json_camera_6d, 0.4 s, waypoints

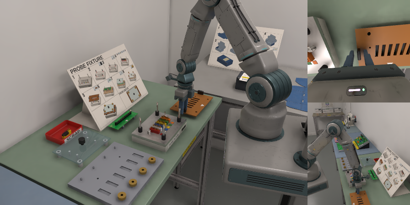R 141 33 1367, -1 88 48, 51 -41 76, 30. Base. Camera 725, 0 -88 -48
{"arm": {"position": [0.141, 0.033, 1.367], "rotation": [-0.860, -0.253, 0.443, 0.510, -0.412, 0.755], "gripper": 0.030}, "base": [0.000, 0.000, 0.000]}

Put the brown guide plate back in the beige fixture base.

{"arm": {"position": [0.141, 0.028, 1.364], "rotation": [-0.860, -0.253, 0.442, 0.510, -0.412, 0.755], "gripper": 0.000}, "base": [0.000, 0.000, 0.000]}
